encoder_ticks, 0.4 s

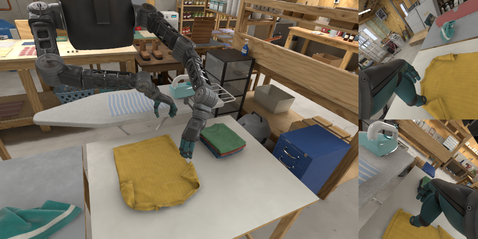R joints 63 6 -88 79 73 -49 -15, 449 182 169, 0 -1 -100, 9 100 -1, 51, tips 15 14 124, 21 79 125, 4 80 125, -13 80 121. L joints 68 20 -75 38 101 -48 -50, 727 163 173, 3 -3 -100, -61 79 -4, 47, tips 15 -16 124, 21 -78 125, 4 -78 126, -13 -78 122. Torso joints 485. Base. Camera 1238 -170 740, -72 40 -57, 45 89 5
2769,2112,1047,2945,2874,1494,1881,51,15,14,124,21,79,125,4,80,125,-13,80,121,2818,2278,1195,2480,3199,1504,1484,47,15,-16,124,21,-78,125,4,-78,126,-13,-78,122,485,0,0,2048

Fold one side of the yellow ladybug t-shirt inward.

2771,2114,1050,2950,2874,1490,1885,51,15,14,124,21,80,125,4,80,125,-13,80,121,2822,2284,1191,2491,3199,1503,1492,47,15,-16,124,21,-78,125,4,-78,126,-13,-78,122,444,0,0,2048
